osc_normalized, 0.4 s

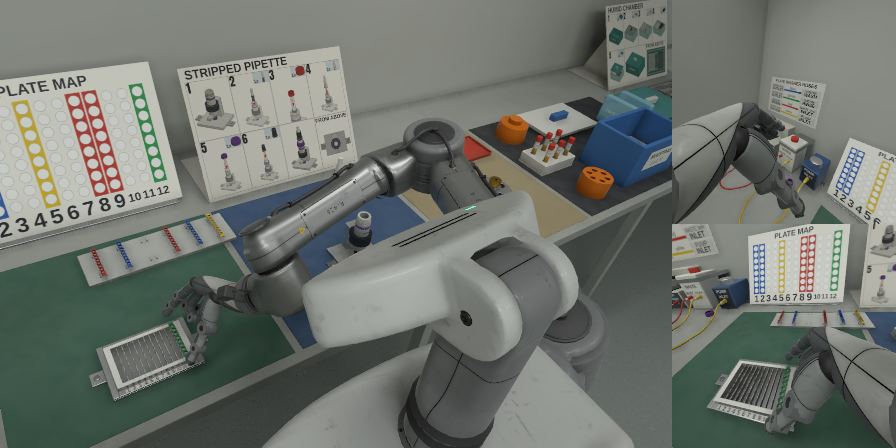R 492 107 42, -3 65 -76, 100 -1 -5, 64, tips 10 -4 134, 16 106 136, 7 47 80, -11 43 71. L 476 394 390, 77 -13 -62, -40 -86 -31, 104, tips 9 10 133, 25 -112 135, 6 -113 135, -11 -113 131. Base. Camera -60 221 765, 61 -45 -65, -51 -85 11

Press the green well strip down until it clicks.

[-0.128, 0.000, 0.047, -0.301, 0.078, 0.018, -0.24, 0.000, 0.000, 0.000, 0.000, 0.000, 0.000, 0.000, 0.000, 0.000, 0.000, 0.000, 0.000, -0.001, 0.002, 0.000, 0.000, 0.000, 0.000, -1.00, 0.000, 0.000, 0.000, 0.000, 0.000, 0.000, 0.000, 0.000, 0.000, 0.000, 0.000, 0.000, 0.000, 0.000, 0.000]
